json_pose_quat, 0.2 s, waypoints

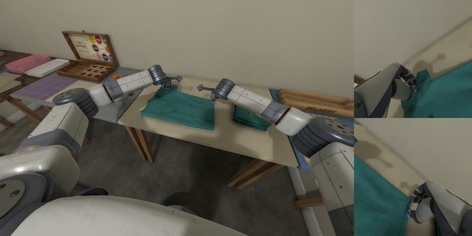R 729 -36 50, 20 1 -98, 98 5 20, 24, tips 15 27 124, 21 66 125, 4 66 125, -12 67 121, -28 69 110. L 738 250 78, 25 3 -97, -96 -12 -25, 0, tips 15 -45 121, 21 -59 125, 4 -57 124, -12 -53 122, -28 -54 110. Base. Camera 126 21 513, 64 18 -75, 27 -96 0
{"right": {"position": [0.729, -0.036, 0.050], "rotation": [0.069, 0.686, 0.721, 0.073], "gripper": 0.024, "thumb": [0.015, 0.027, 0.124], "index": [0.021, 0.066, 0.125], "middle": [0.004, 0.066, 0.125], "ring": [-0.012, 0.067, 0.121], "little": [-0.028, 0.069, 0.110]}, "left": {"position": [0.738, 0.250, 0.078], "rotation": [0.094, -0.743, 0.658, -0.083], "gripper": 0.000, "thumb": [0.015, -0.045, 0.121], "index": [0.021, -0.059, 0.125], "middle": [0.004, -0.057, 0.124], "ring": [-0.012, -0.053, 0.122], "little": [-0.028, -0.054, 0.110]}, "base": [0.000, 0.000, 0.000]}

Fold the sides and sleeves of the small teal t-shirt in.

{"right": {"position": [0.732, -0.034, 0.049], "rotation": [0.056, 0.687, 0.722, 0.060], "gripper": 0.031, "thumb": [0.015, 0.023, 0.125], "index": [0.021, 0.070, 0.125], "middle": [0.004, 0.071, 0.125], "ring": [-0.012, 0.071, 0.121], "little": [-0.028, 0.073, 0.110]}, "left": {"position": [0.738, 0.249, 0.078], "thumb": [0.019, -0.068, 0.109], "index": [0.020, -0.040, 0.117], "middle": [0.004, -0.050, 0.121], "little": [-0.027, -0.054, 0.110]}}
